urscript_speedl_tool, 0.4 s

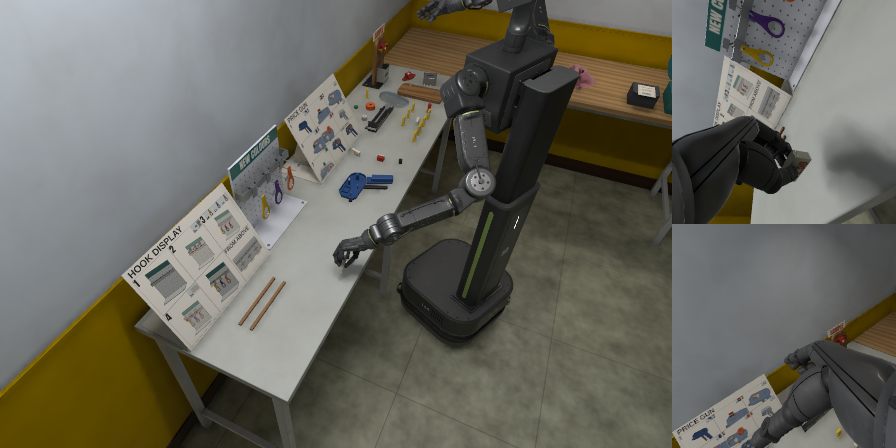R 328 600 1695, -79 54 -29, -30 7 95, 81, tips 13 -10 103, 18 89 104, 3 90 105, -11 90 102, -24 88 86. L 22 1085 917, -30 89 -35, 93 19 -32, 6, tips 13 -30 104, 20 -48 105, 6 -49 104, -9 -36 47, -18 -35 43. Base. Camera 1154, 0 70 71, 100 0 0

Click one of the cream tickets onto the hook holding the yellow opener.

speedl(in_tool([0.000, 0.000, 0.000, 0.00, 0.00, 0.00]), a=5) # right
rq_move(0) # right
set_thumb([0.000, 0.000, 0.000]) # right
set_index([0.000, 0.000, 0.000]) # right
set_middle([0.000, 0.000, 0.000]) # right
set_ring([0.000, 0.000, 0.000]) # right
set_little([0.000, 0.000, 0.000]) # right
speedl(in_tool([-0.008, -0.137, -0.108, 0.04, 0.08, 0.12]), a=5) # left
rq_move(255) # left
set_thumb([-0.003, 0.018, 0.012]) # left
set_index([0.002, -0.012, 0.004]) # left
set_middle([0.000, -0.008, 0.005]) # left
set_ring([0.000, 0.000, 0.000]) # left
set_little([0.000, 0.000, 0.000]) # left
set_base([0.000, 0.000, 0.000])
